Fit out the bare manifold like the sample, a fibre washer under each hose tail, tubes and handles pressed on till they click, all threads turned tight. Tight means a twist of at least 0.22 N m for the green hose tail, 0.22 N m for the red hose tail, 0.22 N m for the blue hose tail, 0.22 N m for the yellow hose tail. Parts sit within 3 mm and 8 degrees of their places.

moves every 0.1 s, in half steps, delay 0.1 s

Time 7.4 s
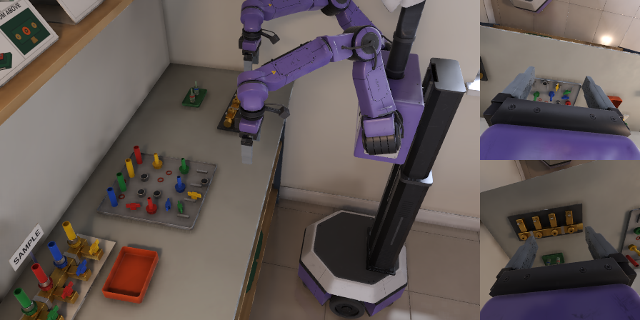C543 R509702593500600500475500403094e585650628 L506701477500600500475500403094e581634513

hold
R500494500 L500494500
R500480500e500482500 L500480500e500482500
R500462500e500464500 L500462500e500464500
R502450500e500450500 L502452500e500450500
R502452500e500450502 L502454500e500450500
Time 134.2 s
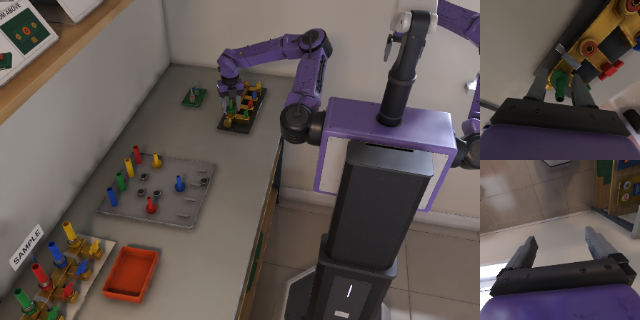C543 R645691588500600500403500526094e680640511 L489745589500600500597500525047e559659557

L500500498500500500460
L500498498500500500460
L500498500500500500465
hold
L500498500500524500500
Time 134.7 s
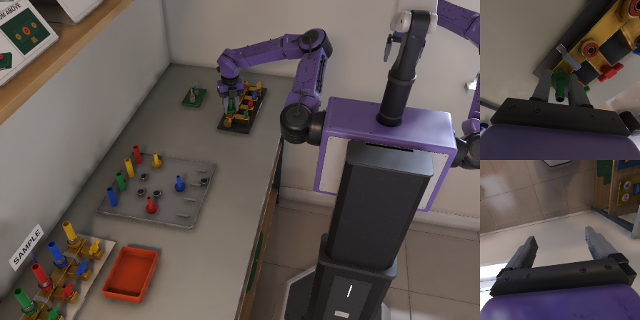C543 R645691588500600500403500526094e680640511 L489745589500600500596500527035e559659557

L500498500500566500500e502500500
L500498500500600500500
L500498500500614500500e502502500
L500498500500618500500
L500498500500620500500e502500500
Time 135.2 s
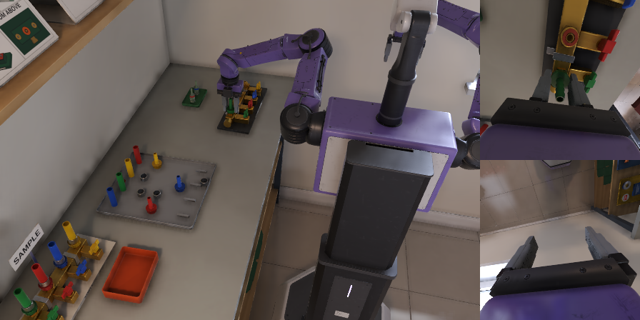C543 R645691588500600500403500526094e680640511 L489745589500600500594500465035e559659557

L500498500500620500500e502500500
L500498500500618500500
L500498500500618500500e502500500
L500498500500618500500
L500498500500618500500e502502502
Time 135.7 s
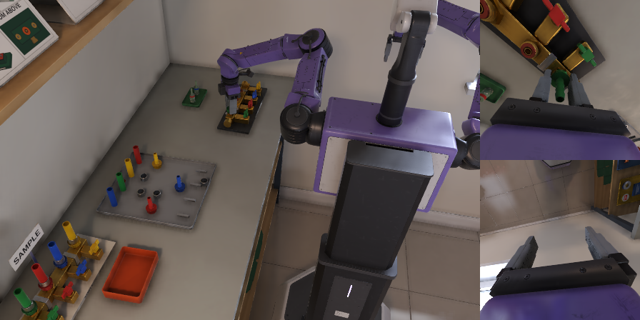C543 R645691588500600500403500526094e680640511 L489745589500600500524500403035e559659557

L500498500500618500500
L500498500500620500500e500502500
L500498500500620500500
L500498500500620500500e500502500
L500498500500618500500
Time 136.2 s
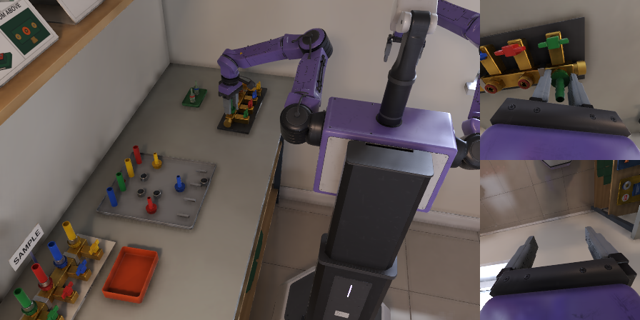C543 R645691588500600500403500526094e680640511 L489745589500600500434500425035e560659557

L500498500500618500500e500502502
L500498500500618500500
L500498500500620500500e500500500
L500496500500620500500e500500500
L500496500500618500500
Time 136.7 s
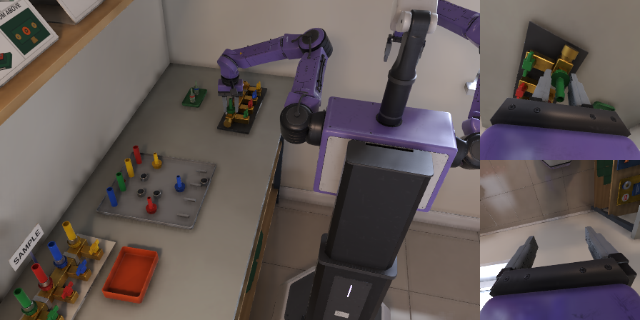C543 R645691588500600500403500526094e680639511 L489746589500600500401500512035e559659557

L500496500500618500500e500500500
L500496500500618500500
L500496500500620500500e500500500
L500496500500620500500
L502496500500620500500e500500500
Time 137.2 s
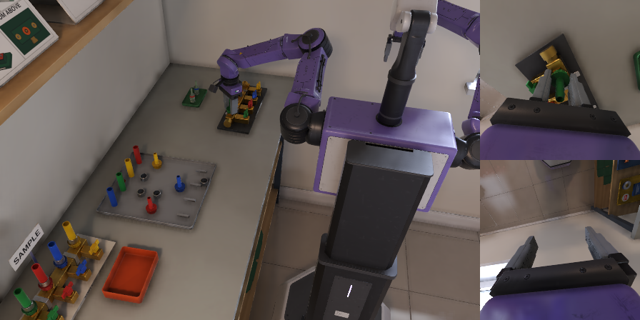C543 R645691588500600500403500526094e680639511 L489746589500600500453500588035e559659557

L502496500500596500500
L502496500500554500500
hold
hold
hold
